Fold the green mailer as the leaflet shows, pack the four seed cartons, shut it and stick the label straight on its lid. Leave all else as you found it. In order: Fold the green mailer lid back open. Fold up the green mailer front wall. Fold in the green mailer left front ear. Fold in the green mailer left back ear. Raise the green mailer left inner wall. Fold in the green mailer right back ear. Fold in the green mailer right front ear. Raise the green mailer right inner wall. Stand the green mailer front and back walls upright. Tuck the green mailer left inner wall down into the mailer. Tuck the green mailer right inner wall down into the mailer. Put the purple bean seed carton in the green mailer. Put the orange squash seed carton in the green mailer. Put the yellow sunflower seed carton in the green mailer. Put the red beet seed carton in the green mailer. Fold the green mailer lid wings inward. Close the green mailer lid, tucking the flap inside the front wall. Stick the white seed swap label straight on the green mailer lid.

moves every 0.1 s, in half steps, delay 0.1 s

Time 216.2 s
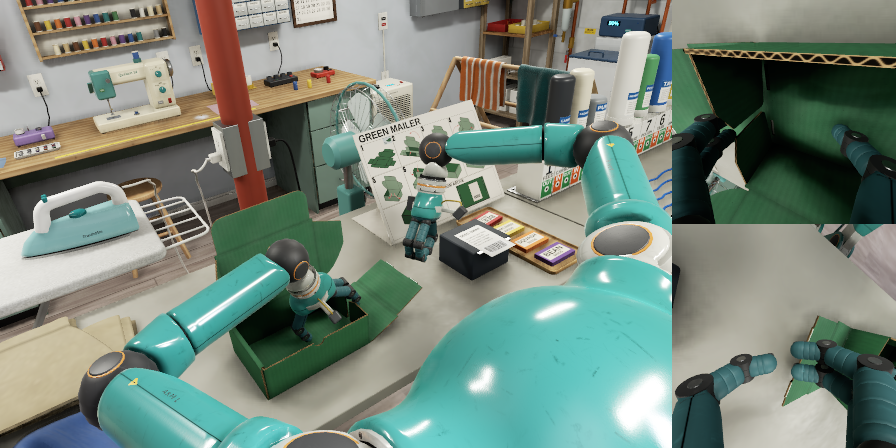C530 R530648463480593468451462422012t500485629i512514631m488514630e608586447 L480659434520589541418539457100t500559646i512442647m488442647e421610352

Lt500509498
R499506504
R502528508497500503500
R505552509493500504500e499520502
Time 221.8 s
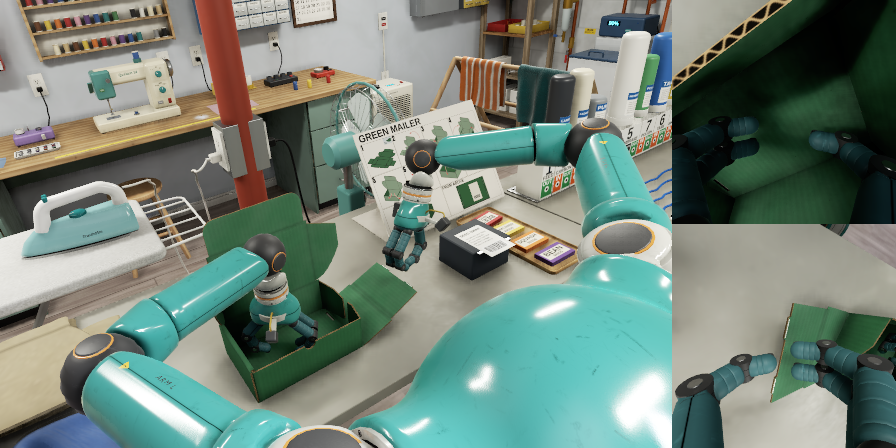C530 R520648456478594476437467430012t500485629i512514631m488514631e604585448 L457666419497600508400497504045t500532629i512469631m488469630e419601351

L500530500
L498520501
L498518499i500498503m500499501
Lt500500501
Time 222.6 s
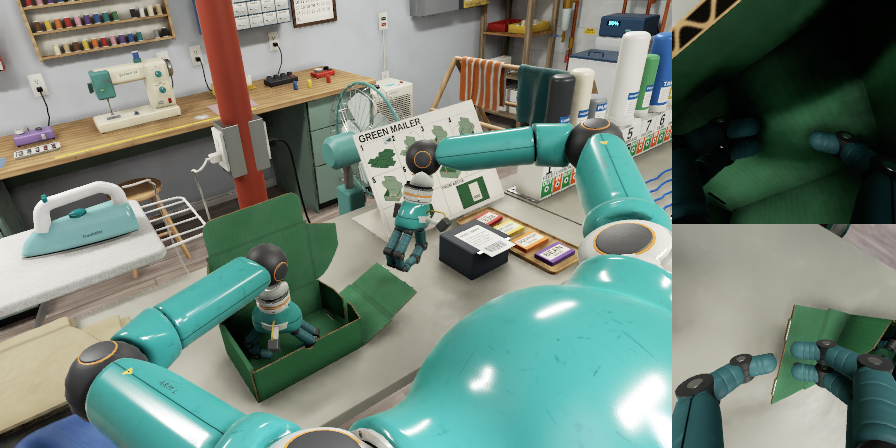C530 R521648457478594475438467429012t500485629i512514631m488514631e604585448 L457669419498600509400497504044t500532629i512471628m488470630e419604351

R538516530486478510500e515508495 L498488501i500496505
R532528524490482509500 L498484499i500496504
R517548514495490506500 L486494494i500498502m500501500
R506566505 L474510489500502500500i500502498m500501499
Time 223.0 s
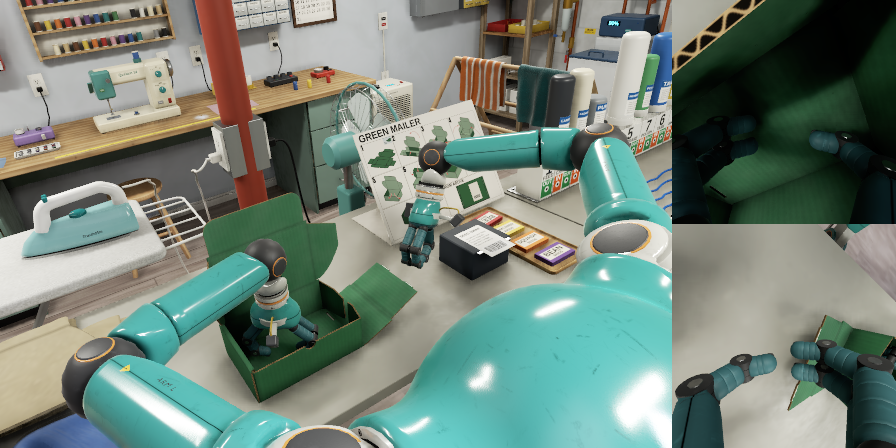C530 R528653462476590464451457424012t500485629i512514631m488514631e607587448 L456667419497600508400497504048t500532630i512466634m488468631e419603351

R500560500 L481522491i500503497
R498544499 L493526496
R490520495500502500500
R485500492499504498500 L495518497t500501501
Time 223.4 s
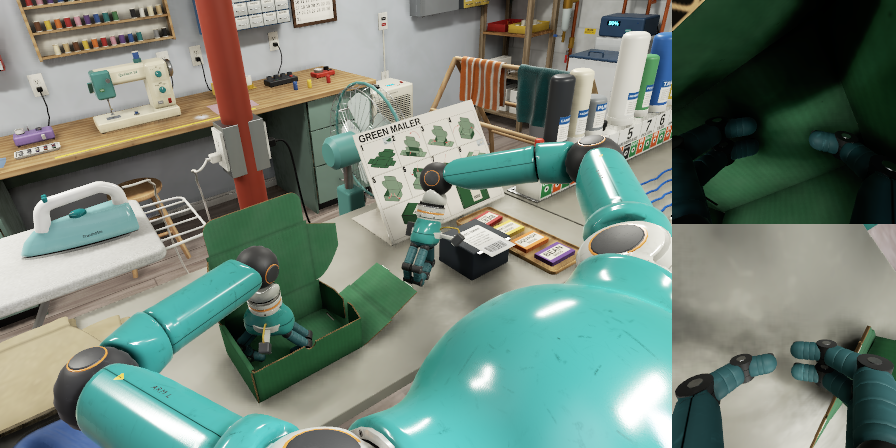C530 R528664462476590463451456424012t500485629i512514631m488514631e606593448 L454669418498600509400498505046t500532630i512468629m488469630e418604348

R483486491501504498500 Lt500499501i500502502m500502500
R485478492502504499500 Lt500496499i500504501m500503499
R488476493502506499500 Lm500502500
R485476492501506498500 Lt500498500i500503502
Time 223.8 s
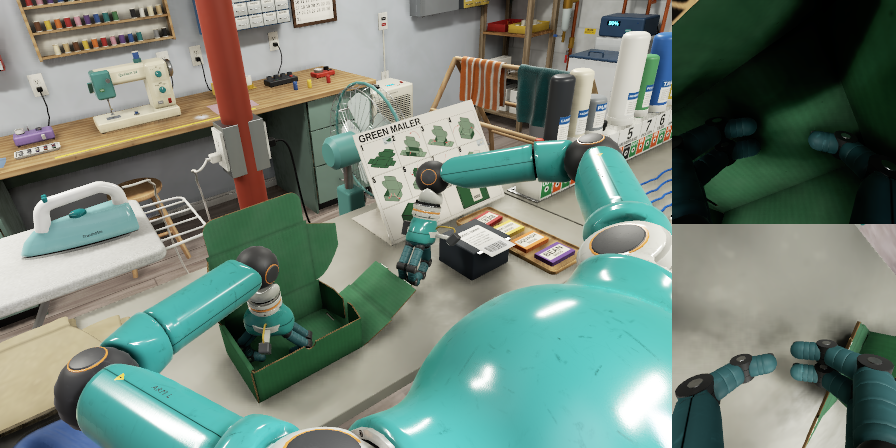C530 R525661460475590465449457426012t500485629i512514631m488513630e605592448 L453669418498600509400498505043t500530629i512469628m488471630e418604348

R483470491505506496500 Lt500501501i500500503m500499501
R481468487507510494500e496472499 Lt500502501i500499503
R479470485507512494500m500502501e492472500 Lm500498501
R476472484507512494500e492480500
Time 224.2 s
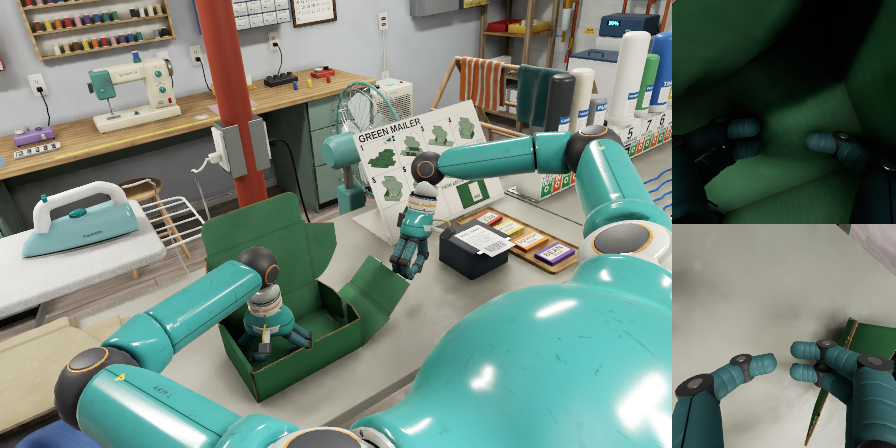C530 R522654458476592470443461428012t500485629i512514631m488513630e605588448 L453669418498600509400498505040t500529628i512471627m488472629e418604348

R474474483506512492500m500503501e488484502 Lt500502501
R475474485506512492500e484486503 Li500498503
R485488490 Lt500502501
R495496497
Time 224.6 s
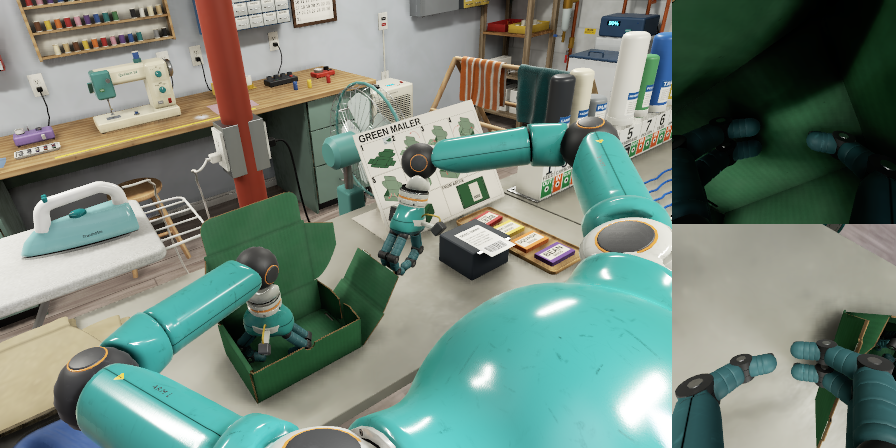C530 R517649454477594476435467431012t500485629i512514631m488514631e602584449 L453669418498600509400498505041t500529628i512471627m488472629e418604348

hold
hold
R490492495505504496500
R480484489510508491500
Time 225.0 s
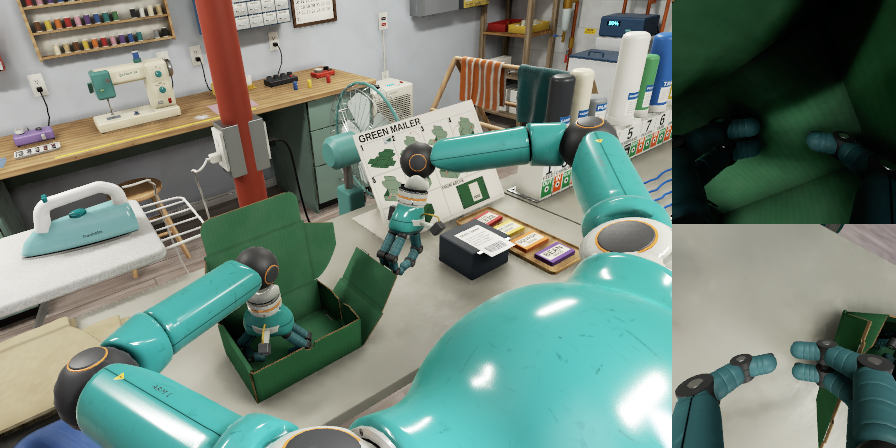C530 R517648454478595477434468432013t500485629i512514631m488515631e602584449 L453669418498600509400498505041t500529628i512471627m488472629e418604348

R477480486511508488500
R477482486509510489500
R479482485511512486500
R479484485511512486500m500500501
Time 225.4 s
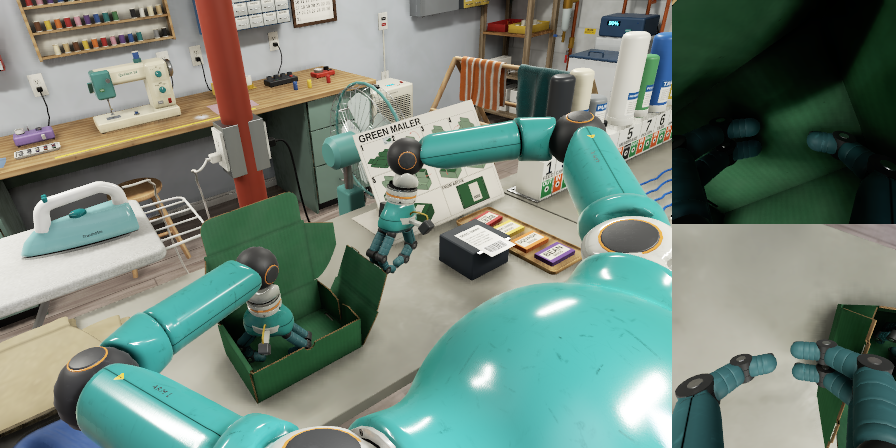C530 R512644451484598485427478435013t500485629i512514631m488515631e597581449 L453669418498600509400498505041t500530628i512471627m488472629e418604348

R486490489506508492500m500500501
R495498497m500499500
hold
hold
R480492487507508489500
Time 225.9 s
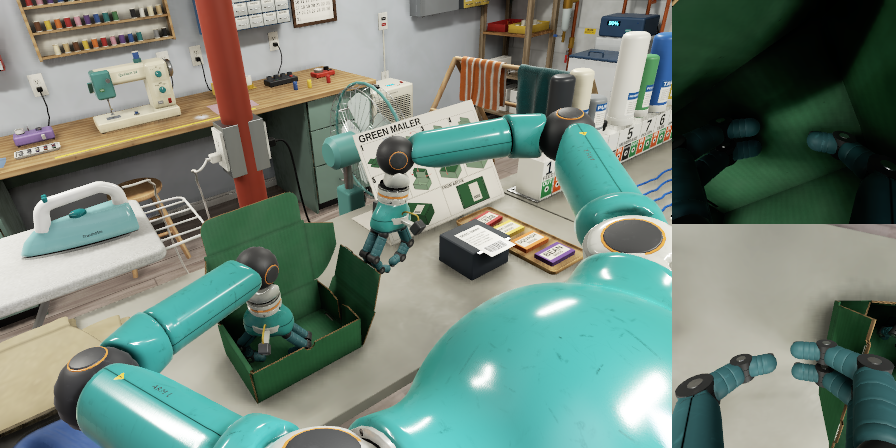C530 R510642449488599490424484438012t500485629i512514631m488514631e592579450 L453669418498600509400498505041t500530628i512471627m488472629e418604348

R462482472515514479500m500500499
R452480466517516474500
R453484468517514474500e402472494
R453490468517508478500
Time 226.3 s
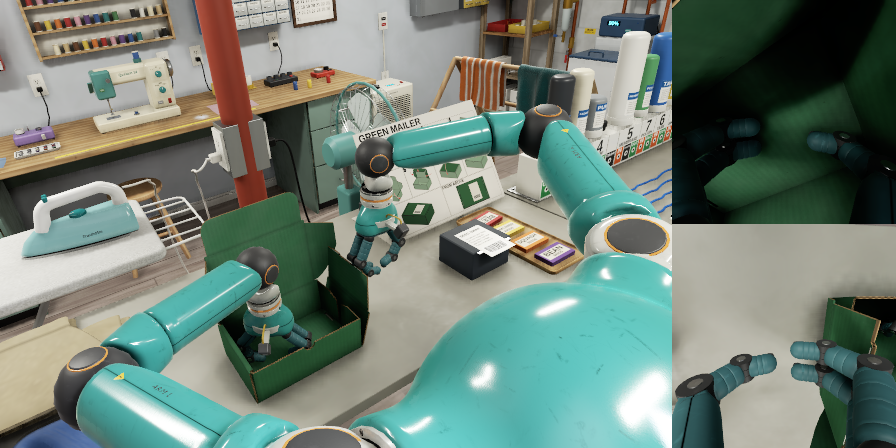C530 R504639445499600499417499444012t500485629i512514631m488514630e580577450 L453669418498600509400498505041t500530628i512471627m488472629e418604348

R454498470512502484500t500496500i500505500m500505500
R458508477t500488500i500514499m500513500
R468516482499500502500t500483500i500519499m500517500
R478516488493500512500i500521499
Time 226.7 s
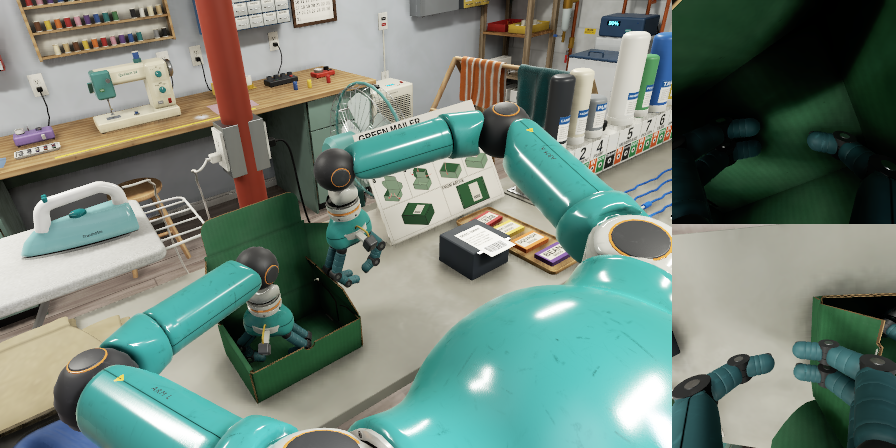C530 R495638438511599507416513447021t500480629i512518630m488518630e562574448 L453669418498600509400498505041t500530628i512471627m488472629e418604348

R485512492489500518500i500518499m500509500
R490510495487500519500m500505500
R491510497487500519500m500502501
R491510497489500520500i500504500
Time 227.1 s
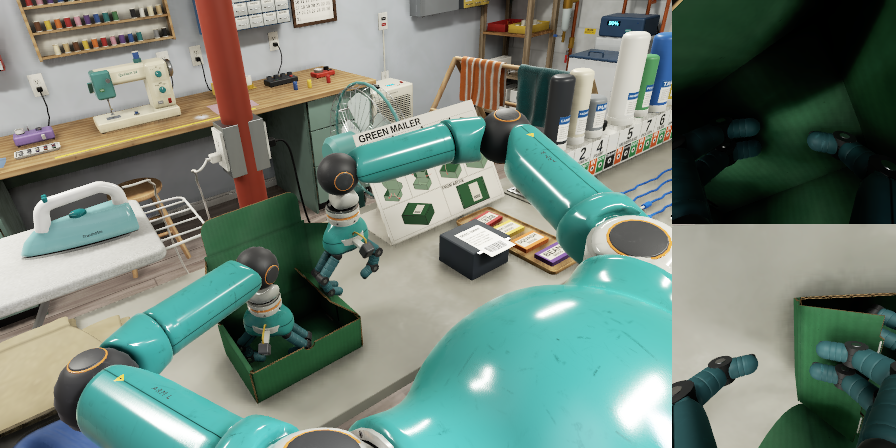C530 R491641436500600500415500447051t500467629i512538629m488532630e565577449 L453669418498600509400497505041t500530628i512471627m488472629e417604348

R491512497489500520500i500501501
R490512495489500518500i500499501m500499500
R490512495487500519500i500498502
R490512495487500519500i500497502e528514504
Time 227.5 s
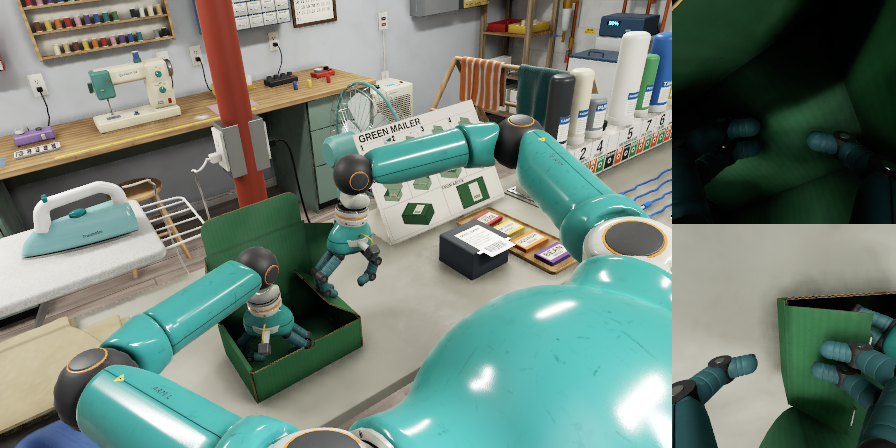C530 R489643435485598491417483447052t500467629i512539629m488533631e572581451 L453669418498600509400498505041t500530628i512471627m488472629e417604348

R491512497489500518500i500497502
R491512497489500518500i500497501
R490514495489500518500i500497501
R489524493487500520500
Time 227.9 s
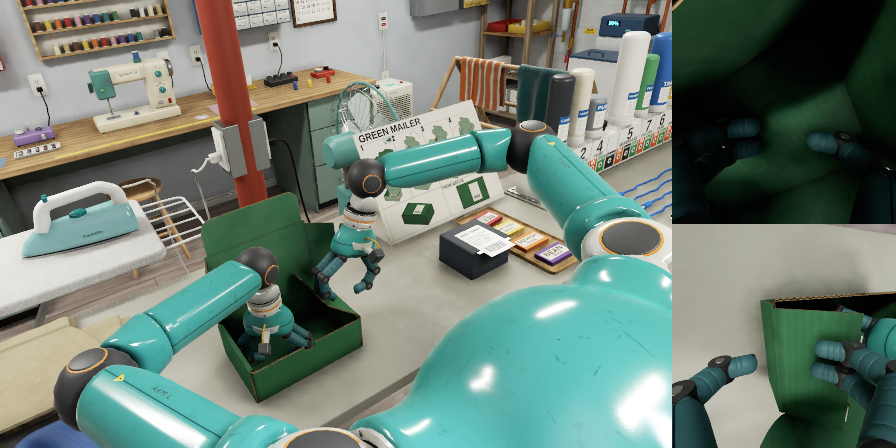C530 R487645433471594482421466450049t500467629i512534631m488532631e578585452 L453669418498600509400498505041t500530628i512471627m488472629e418604348

R489534491487500519500t500503500i500494500m500496500
R489538491493500511500t500502501i500497500m500498500
R491536492500500500500t500506499i500494498m500495498
R494532495508500485500t500512496i500489497m500489497
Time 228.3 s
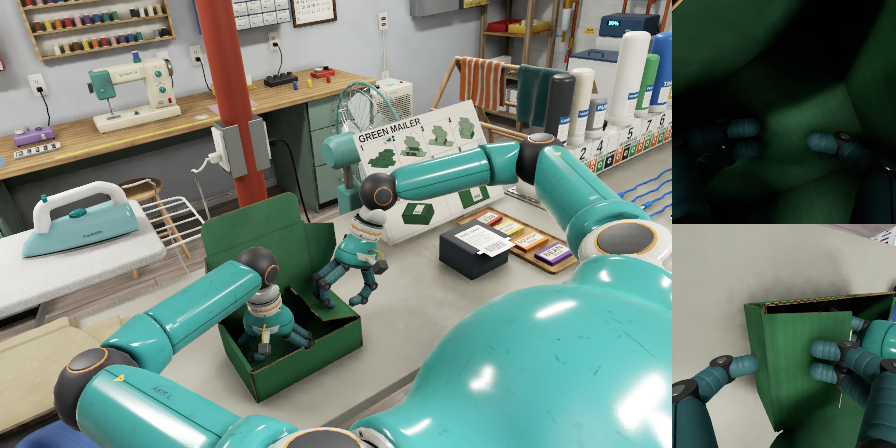C530 R484650431459588474426452453044t500469630i512530631m488530631e583591452 L453669418498600509400497505041t500530628i512471627m488472629e418604348

R498526499515500475500t500509497i500491498m500491498
R500520500520500469500t500505499i500495500m500495500e443474496
R498520501520500469500t500499501i500501501m500501501
R501522502517500472500t500497502i500503502m500503502
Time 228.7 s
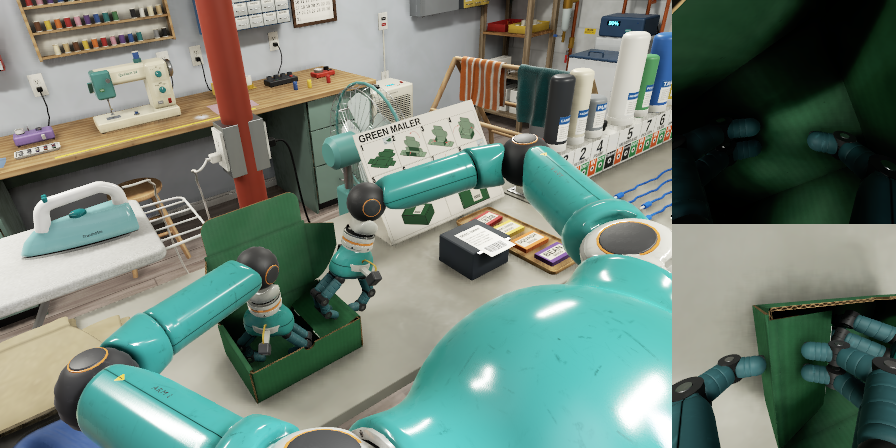C530 R485655431473595483420468449030t500476627i512523629m488523628e574589452 L453669418498600509400497505041t500530628i512471627m488472629e418604348

R504522505514500477500
R506520507510500485500i500502501m500501501
R506518507
R506516507t500504500i500496500m500496500
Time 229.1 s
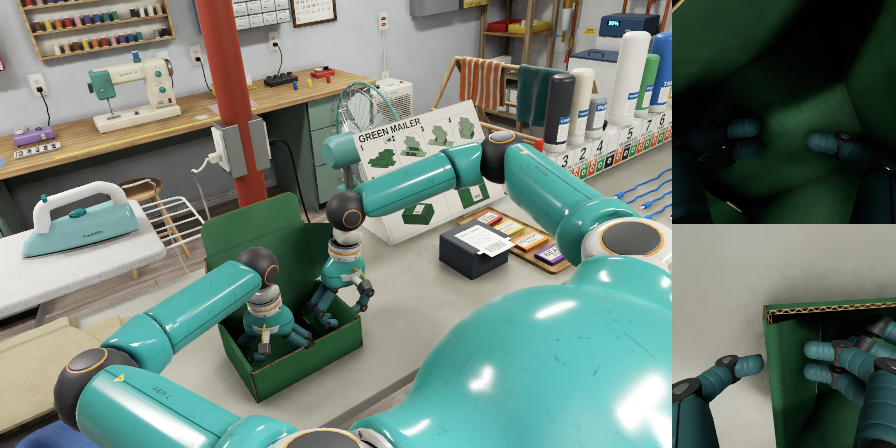C530 R485659431488599493417486447036t500473629i512526630m488526630e565588451 L453669418498600509400498505041t500530628i512471627m488472629e418604348

R506514507
R506512507498502501500
R506510507497502503500m500497500
R508508506497500503500t500502499i500497499m500497499
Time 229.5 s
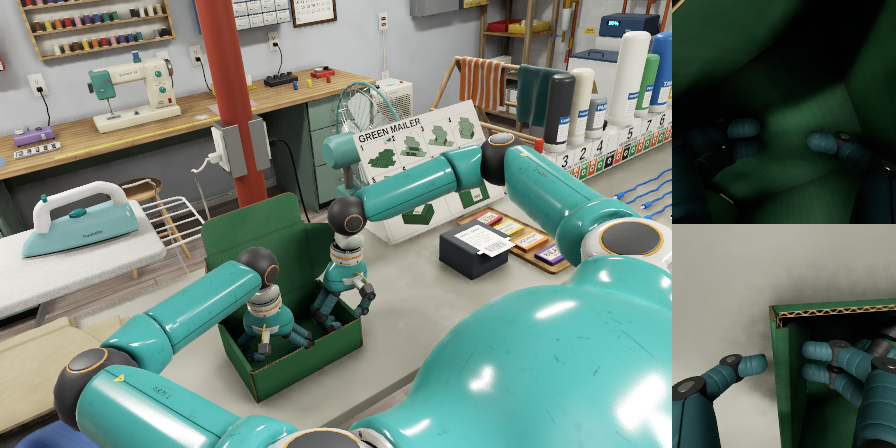C530 R486661432488599493416486447030t500476629i512523630m488523630e566589451 L453669418498600509400498505041t500530628i512471627m488472629e418604348

Rt500502499m500497499
R504502501500500494500t500503499i500496499m500496499
R502498501502500487500t500503499i500496499m500495499
R502498499504500484500t500503499i500495499m500495499
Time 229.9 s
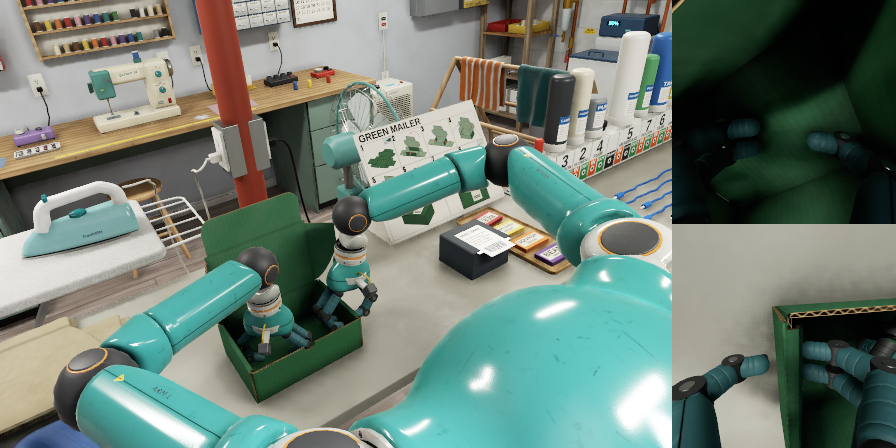C530 R487661432488599491416485447027t500479628i512523630m488522630e567589451 L453669418498600509400498505041t500530628i512471627m488472629e418604348

R504498499506500484500t500503499i500495499m500494499
R504496499506500484500t500503500i500495499m500494499
R504498499504500484500t500496502i500501501m500501501
R506506498i500502501m500502501
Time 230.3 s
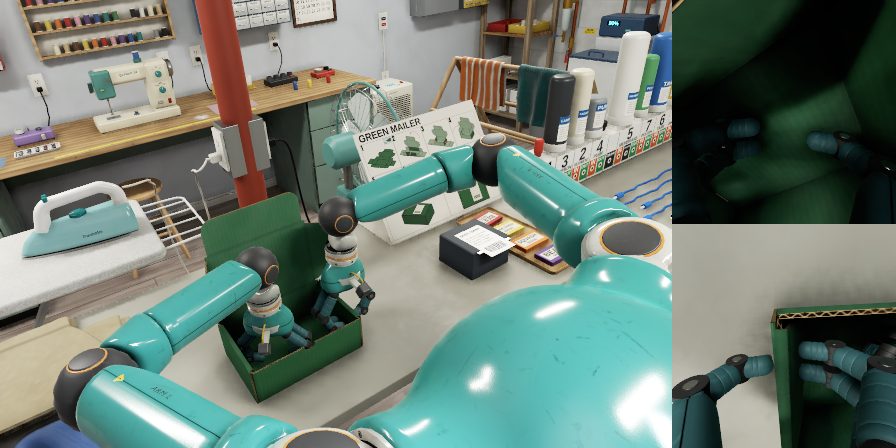C530 R487661432498600495415496447021t500482627i512520630m488520630e561588450 L453669418498600509400498505041t500530628i512471627m488472629e418604348

R506514498501500496500t500495502i500503501m500503501
R503518497i500502501
R503520495
R503520497
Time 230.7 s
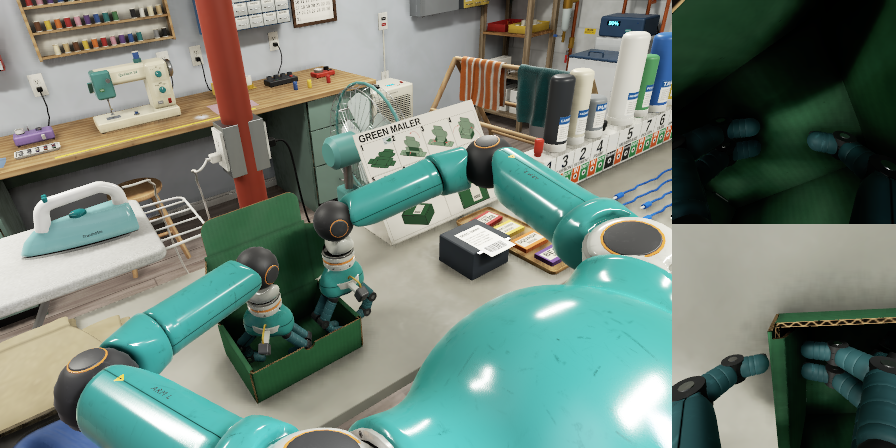C530 R488662431502600495415500447029t500477629i512523631m488523631e559589449 L453669418498600509400497505041t500530628i512471627m488472629e418604348

R503520497m500499500
R504514499i500499500m500498500
Ri500498500m500497500
hold
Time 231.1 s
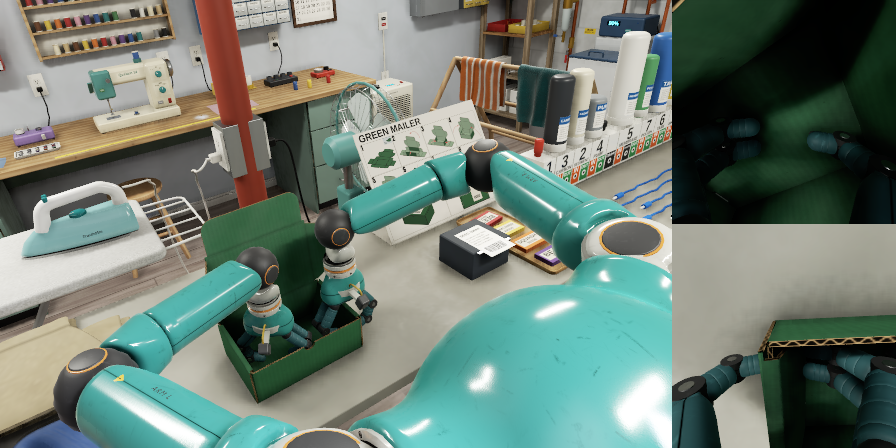C530 R488665429502600495415499447031t500477630i512524631m488525631e558590449 L453669418498600509400498505041t500530628i512471627m488472629e418604348

Rt500504500i500499500m500499500
hold
hold
Rt500502500
Rt500502500
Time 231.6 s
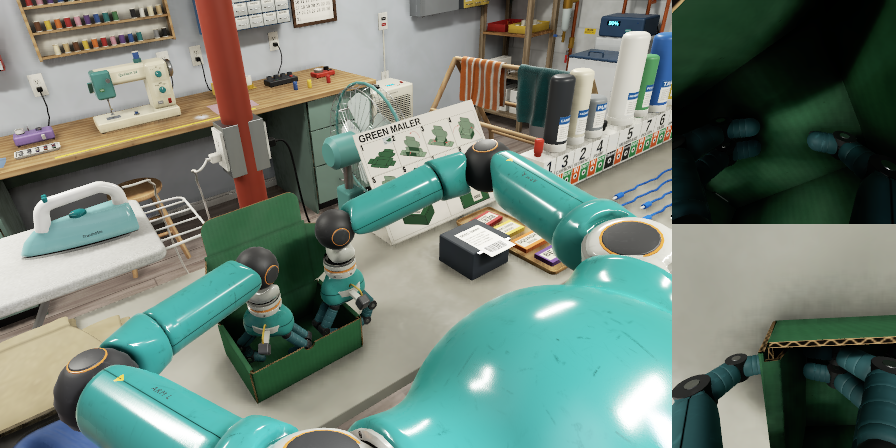C530 R488665429502600495415499447027t500481630i512525631m488525631e558590449 L453669418498600509400498505041t500530628i512471627m488472629e418604348

hold
Rt500502500
hold
R503504503
Rt500498500
Rt500502498i500494498m500495498
Rt500508495i500490496m500490496
Rt500512492i500486494m500486494
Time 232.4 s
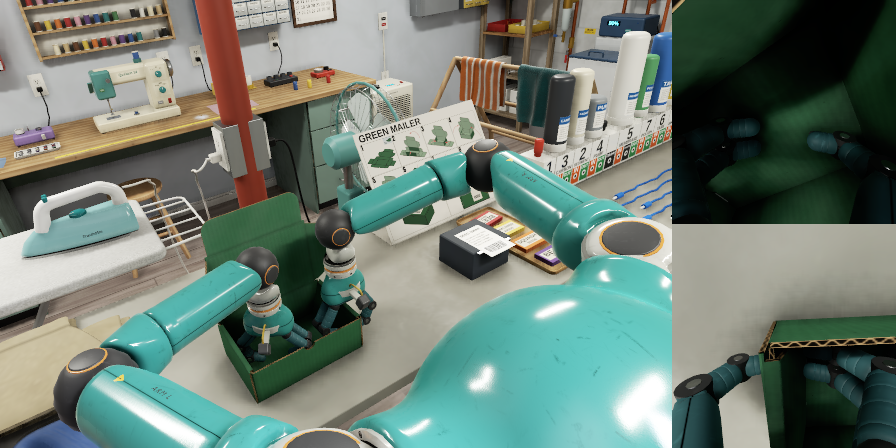C530 R488665429502600495415499447025t500482629i512524631m488525631e559590449 L453669418498600509400498505041t500530628i512471627m488472629e418604348

hold
hold
R503502503t500511494
Ri500490496
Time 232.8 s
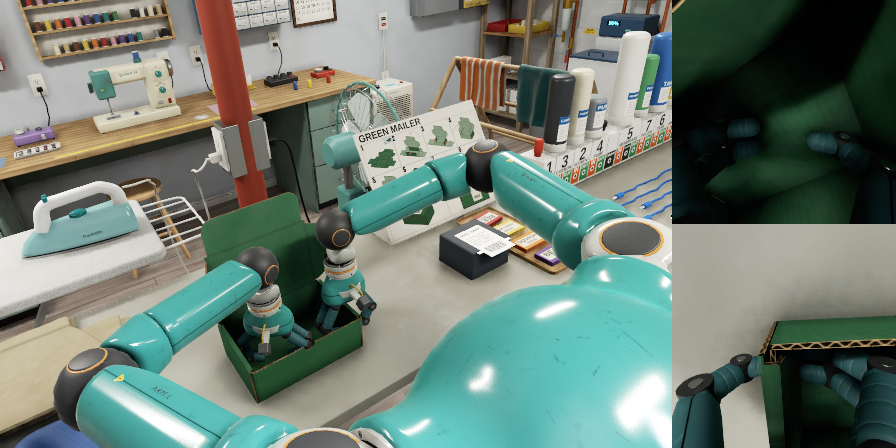C530 R489666429503600495415500447017t500485627i512520629m488520629e559591449 L453669418498600509400498505041t500530628i512471627m488472629e418604348

Rt500510495m500491497
Rt500510495i500490496m500491497
R501498502t500510495m500491497e500490500
R501498502t500510495i500491497m500491497
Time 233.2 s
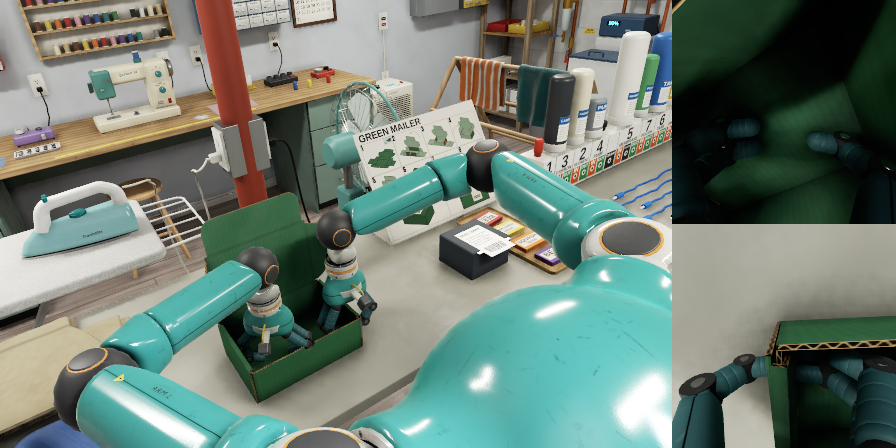C530 R489666430503600495415500447011t500488627i512516629m488516629e559591449 L453669418498600509400497505041t500530628i512471627m488472629e418604348

R501498502t500510495i500491497m500492497
Rt500510495i500491497m500492497
R501498502t500510494i500491497m500492497
Rt500511494m500491497
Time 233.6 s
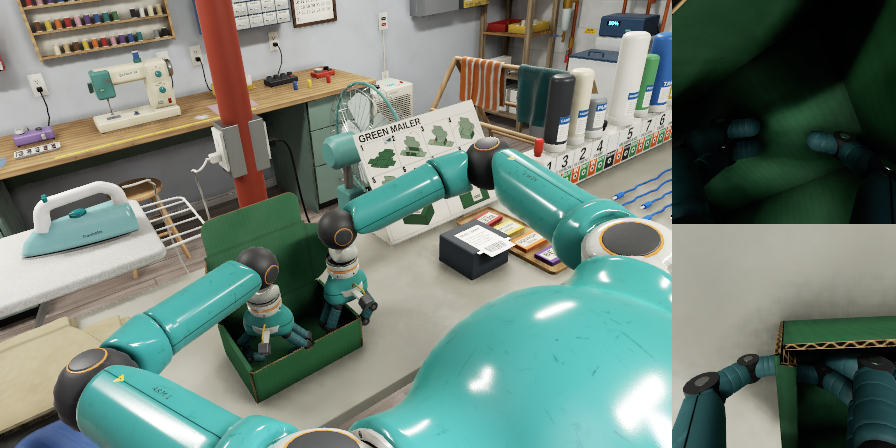C530 R490666430503600495415500447005t500491627i512513629m488513628e559589449 L453669418498600509400498505041t500530628i512471627m488472629e417605348

R501500502t500511493i500490495m500490496
Rt500512493i500489495
R501500502m500489495
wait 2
L498502499
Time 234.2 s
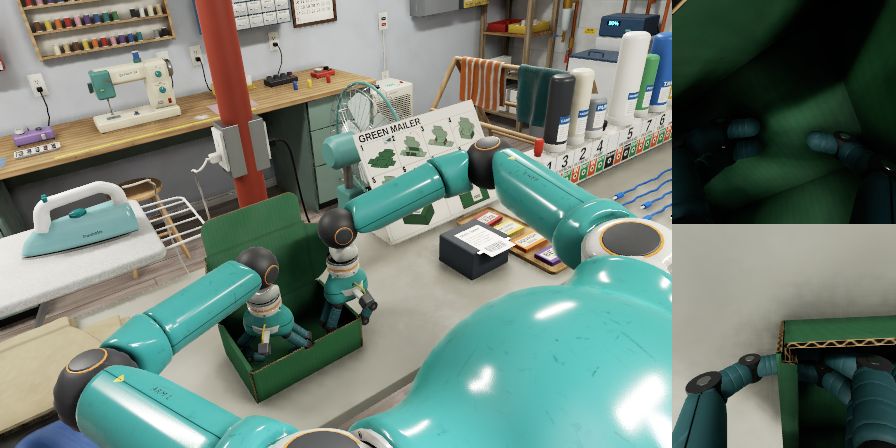C530 R490666430503600495415500447004t500492628i512513630m488513630e560589449 L453669418498600509400498505041t500530628i512471627m488472629e417605348

L498490499
L498480499
L500472500t500503502i500496504m500496503
L501470504500492500500t500506508i500488514m500487514
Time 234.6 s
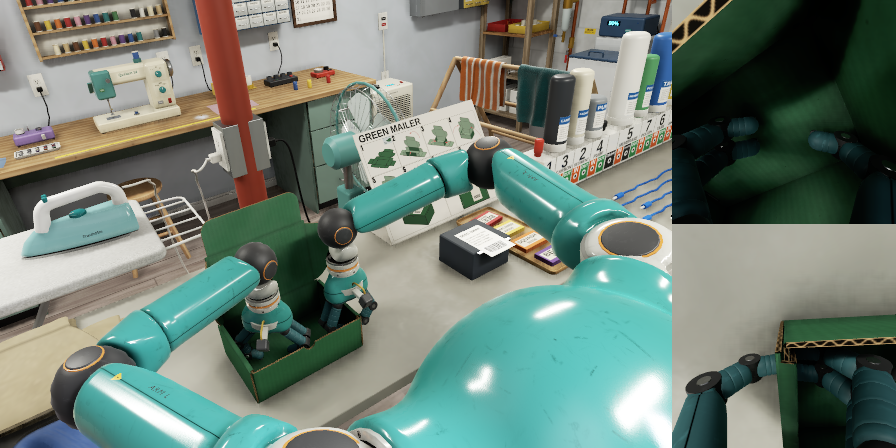C530 R490666431503600496415500447004t500492628i512513630m488513630e560589450 L453666417498600508400497505044t500531629i512469630m488470630e417603348

L504472507498484499500t500519516i500486515m500485515
L505472509498482499500t500522513i500477511m500476511
L502472508498482499500t500526507i500479505m500478505
L504472507499482498500t500519502
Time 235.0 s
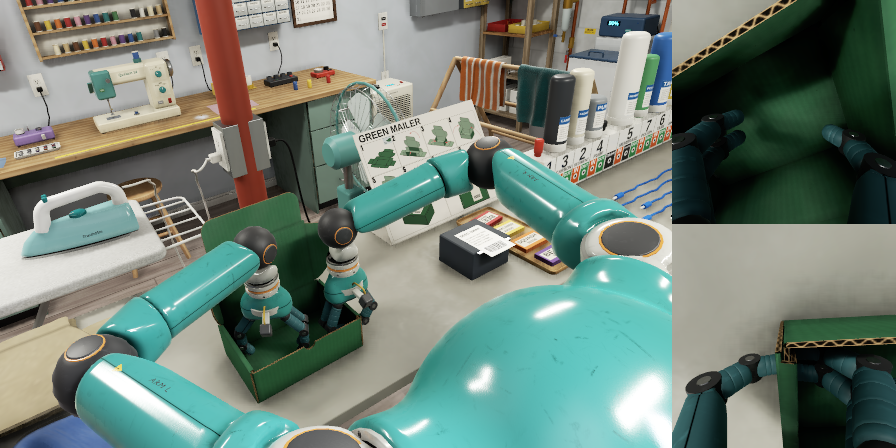C530 R490666431503600495415500447004t500492628i512513630m488513630e560589450 L453660419497600507400498494087t500552645i512448646m488448646e418600350

L504474507499482498500t500512500i500489500m500489500e507480510
L504474507498484499500t500505499
L505474509498484499500t500503499
L502476508498482499500t500501500
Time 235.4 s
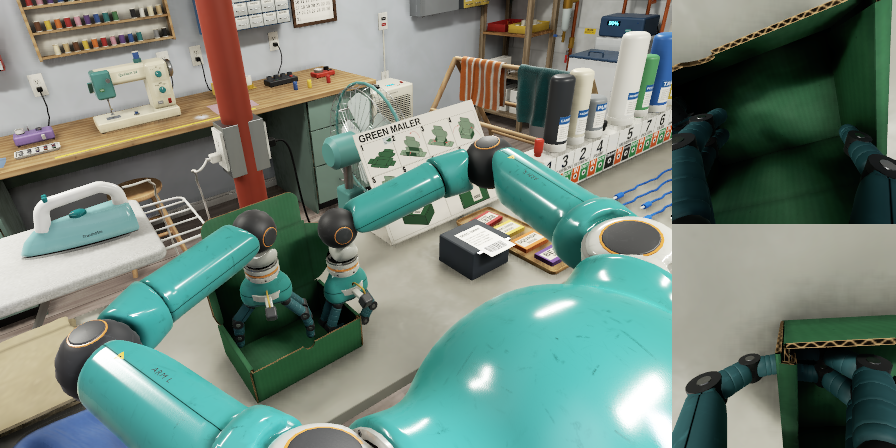C530 R490666431503600495415500447004t500492628i512513630m488513630e560589449 L454654420498600505402499481116t500567646i512434647m488434647e419596352

L502472508499482498500
L505474509499482498500
L505476509499484496500
L505478509500484494500
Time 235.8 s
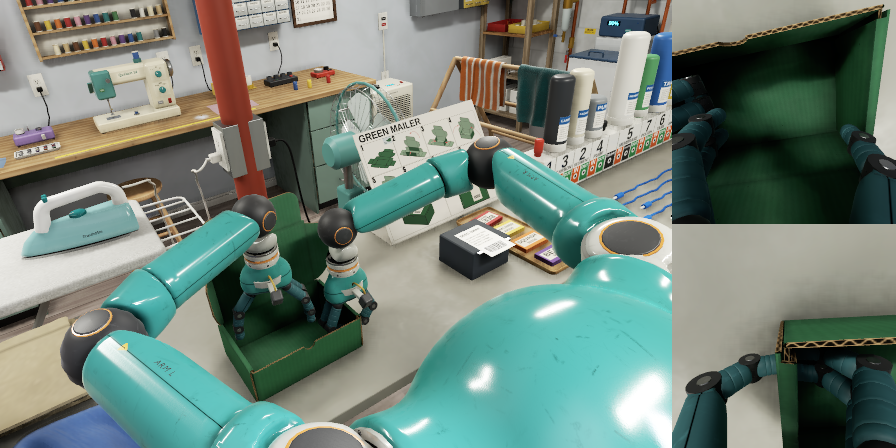C530 R490666431503600495415500447004t500492628i512513630m488513630e560589449 L455648422498600504405500467118t500568646i512433647m488433647e421594354

L505482511502486491500
L506484513503486489500
L508484512503486489500
L507486510503486489500
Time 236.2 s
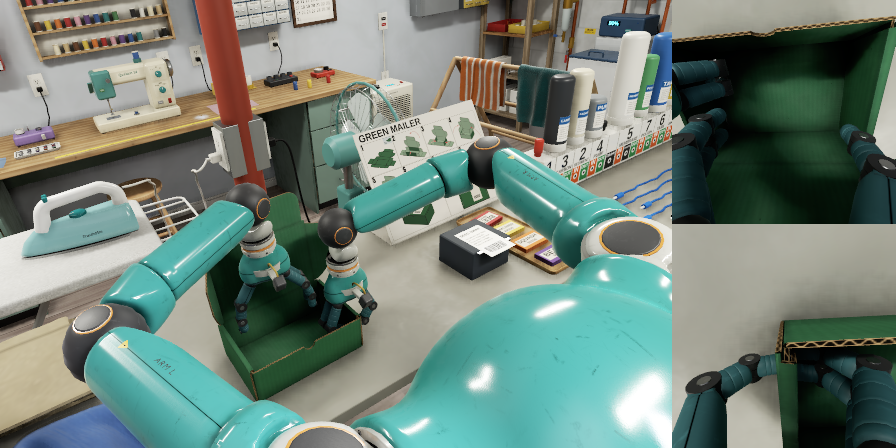C530 R490666431503600495415500447004t500492628i512513630m488513630e560589449 L456644425505600506410507457118t500568646i512433647m488433647e421593355

L508486512503486489500
L508490512503490491500
L512494513502492493500
L517500514
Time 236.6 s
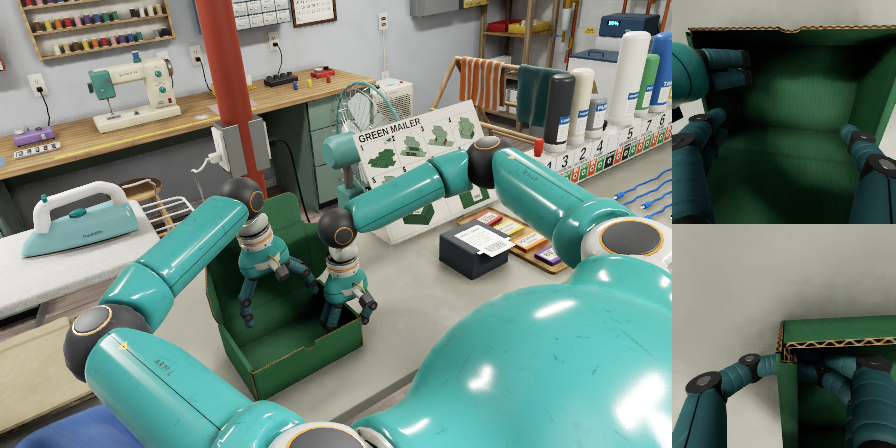C530 R490666431503600495415500447004t500492628i512513630m488513630e560589449 L458641427511599509415514450118t500568646i512433647m488433647e422593355

L520504517
L522508517
L522510517
L522510517
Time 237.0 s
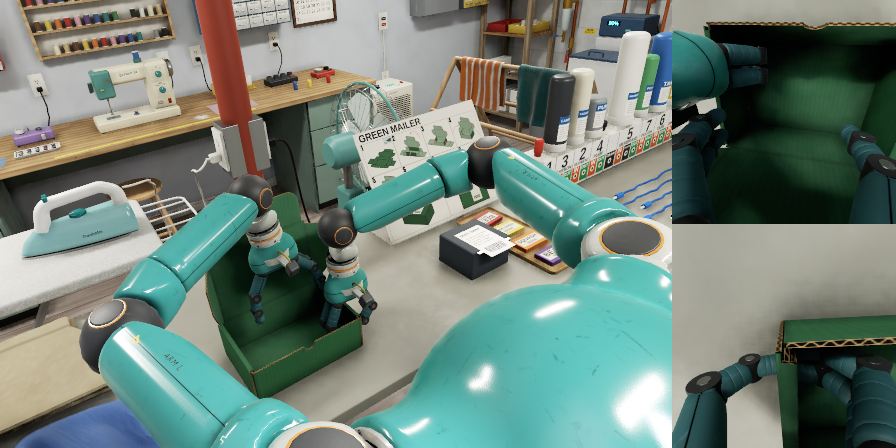C530 R490666431503600495415500447004t500492628i512513630m488513630e560589449 L463642431512599509416515448118t500568646i512433647m488433647e424594358

L519508515
L511504509
L503502503
hold
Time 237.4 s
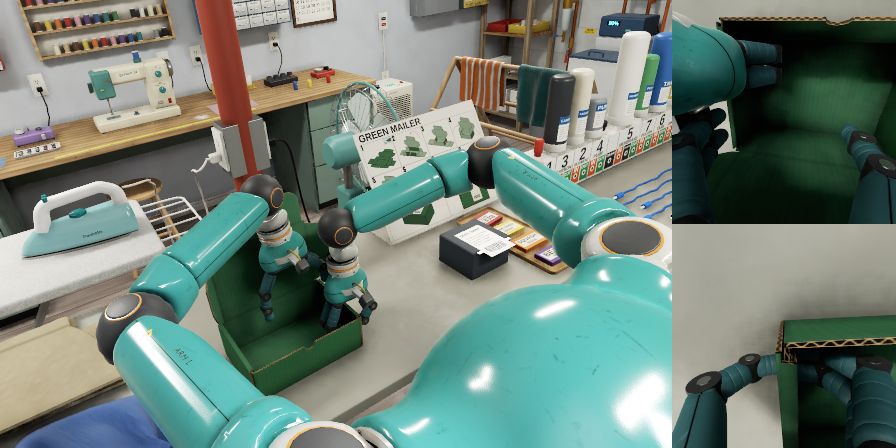C530 R490666431503600495415500447004t500492628i512513630m488513630e560589449 L466644434512599509416515449118t500568646i512433647m488433647e428595361

hold
Rt500510493i500490495m500490494 L499504498
Rt500507495i500492496m500492496 L498510499
Rt500506497i500493497m500494497 L498512499
Rt500504498i500495498 L498512499
Rt500503498m500496498 L498512501
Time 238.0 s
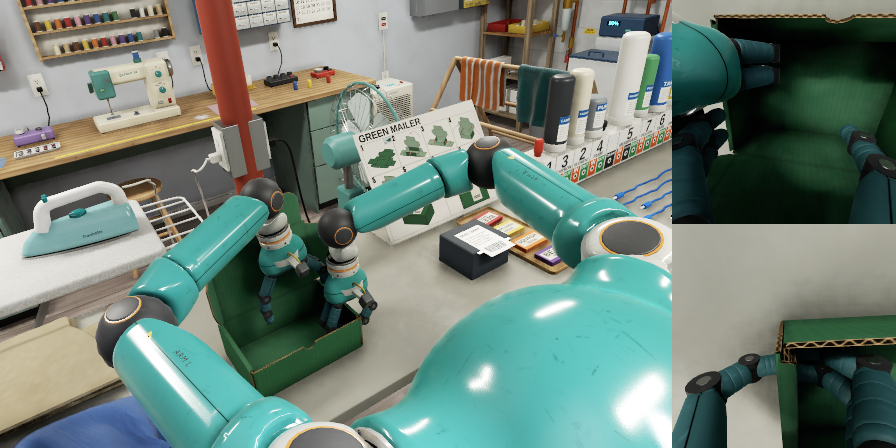C530 R490666430503600495415500447004t500492628i512513630m488513630e560589449 L466645433512599509416515449118t500568646i512433647m488433647e427596361

Rt500503498i500496498 L498512501
Ri500497499 L499512498
Rt500503499m500497499 L499512498
Rt500502499
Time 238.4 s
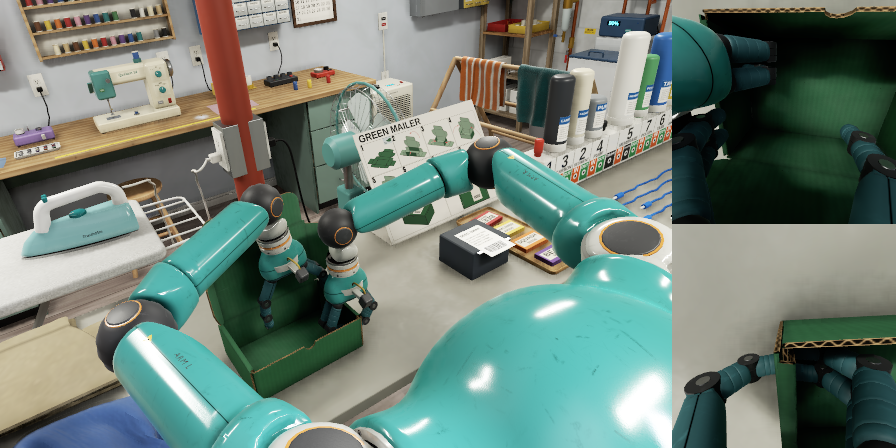C530 R490666430503600495415500447005t500491628i512513630m488513630e560589449 L465648433512599509416515449118t500568646i512433647m488433647e427597361

hold
L500500500
Rm500498499
Ri500498499
L498506499e497496497
L495510497
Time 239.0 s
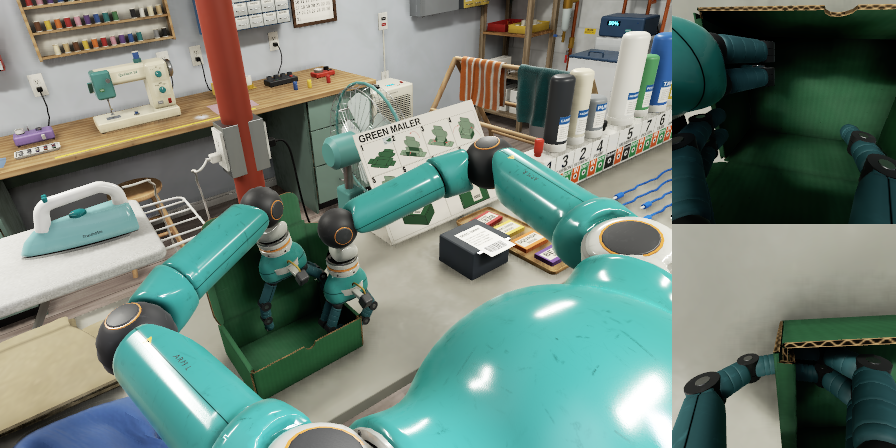C530 R490666430503600495415500447006t500491629i512513630m488514630e560589449 L465649433512599509416515449118t500568646i512433647m488433647e427598360

L493514496
L493516496
L493518496i500504501
L495520497i500507502
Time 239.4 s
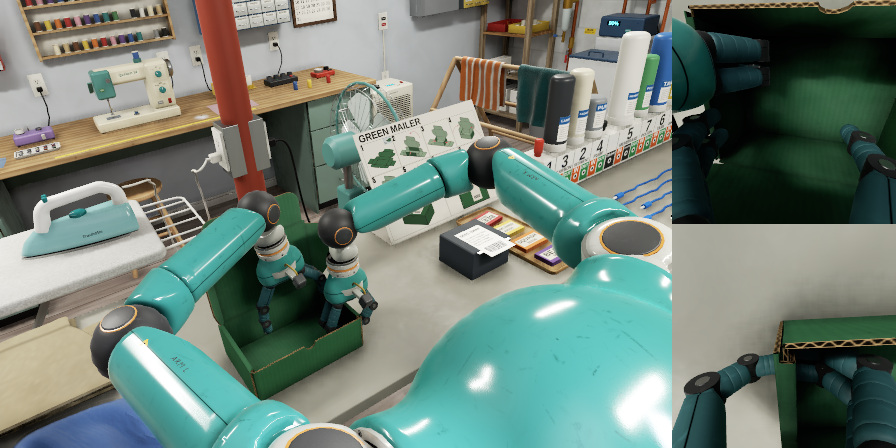C530 R490666430503600496415500447006t500491628i512514631m488514630e560589449 L464650432513599510416517449120t500568646i512428645m488433647e426598359

L495524497i500510503
L493524496i500513504
L494522495i500516505
Li500519506
